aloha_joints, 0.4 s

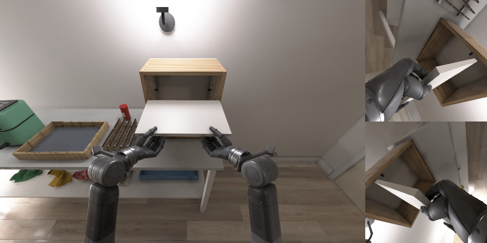R joints 7 2 -4 133 27 -69 164, 478 -114 279, 81 47 34, 30 16 -94, 11, tips 15 36 123, 20 62 125, 6 63 125, -12 62 122, -28 57 109. L joints 7 2 -5 132 27 -69 164, 479 110 276, 81 -48 34, -30 15 94, 11, tips 14 -35 123, 20 -61 126, 6 -61 125, -13 -60 122, -28 -56 110. Torso joints 374. Base. Head 0 38. Camera 79 0 641, 79 0 -62, 0 -100 0
[0.123, 0.037, -0.086, 2.310, 0.464, -1.207, 2.856, 0.12, 0.014, -0.035, 0.123, 0.020, -0.061, 0.126, 0.006, -0.061, 0.125, -0.013, -0.060, 0.122, -0.028, -0.056, 0.110, 0.120, 0.035, -0.075, 2.320, 0.466, -1.210, 2.856, 0.12, 0.015, 0.036, 0.123, 0.020, 0.062, 0.125, 0.006, 0.063, 0.125, -0.012, 0.062, 0.122, -0.028, 0.057, 0.109, 0.374, 0.000, 0.000, 0.000, 0.000, 0.664]

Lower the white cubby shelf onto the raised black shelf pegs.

[0.193, 0.030, -0.077, 2.257, 0.469, -1.248, 2.875, 0.00, 0.023, -0.083, 0.091, 0.020, -0.027, 0.108, 0.005, -0.044, 0.117, -0.012, -0.050, 0.118, -0.028, -0.057, 0.110, 0.183, 0.030, -0.060, 2.254, 0.505, -1.229, 2.868, 0.00, 0.024, 0.084, 0.090, 0.020, 0.030, 0.109, 0.005, 0.044, 0.116, -0.011, 0.051, 0.118, -0.026, 0.055, 0.108, 0.374, 0.000, 0.000, 0.000, 0.001, 0.663]
